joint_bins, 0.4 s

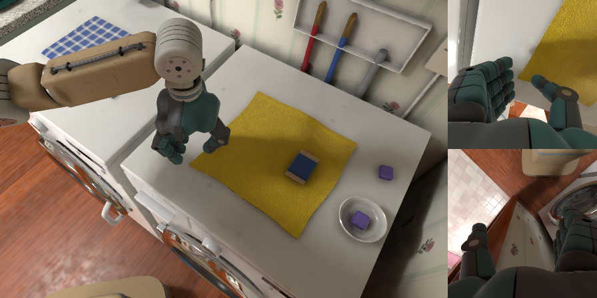R joints 8 3 106 3 -114 -87, 418 -241 907, 0 0 -100, 0 100 0, 156, tips 0 -96 181, 43 93 184, 14 93 184, -14 93 184, -43 93 184. L joints 12 29 96 29 -106 167, 453 390 919, 0 1 -100, 94 -33 0, 37, tips 0 33 180, 43 -30 183, 14 -30 183, -14 -30 183, -43 -30 183. Torso joints 673. Camera 464 22 1492, 8 51 -86, 99 -16 0

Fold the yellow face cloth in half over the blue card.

128 128 128 128 128 128 255 128 128 128 128 128 128 128 128 128 128 128 128 128 128 128 128 116 115 116 140 121 61 128 128 128 128 128 128 128 128 128 128 128 128 128 128 128 128
